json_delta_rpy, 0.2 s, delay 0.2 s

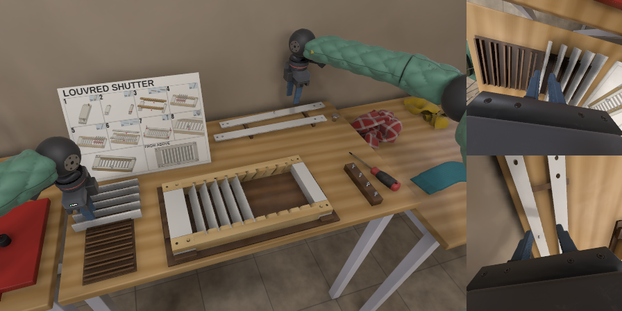R 997 -307 108, -1 0 -100, -100 -3 0, 47. L 688 422 74, 0 0 -100, 100 -1 0, 17. Base. Camera 139 193 736, 68 -21 -70, -29 -96 1

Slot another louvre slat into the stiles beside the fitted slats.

{"right": {"position": {"x": -0.3, "y": 0.0, "z": 0.3}}, "left": {"position": {"x": 0.0, "y": -0.2, "z": -10.8}}}
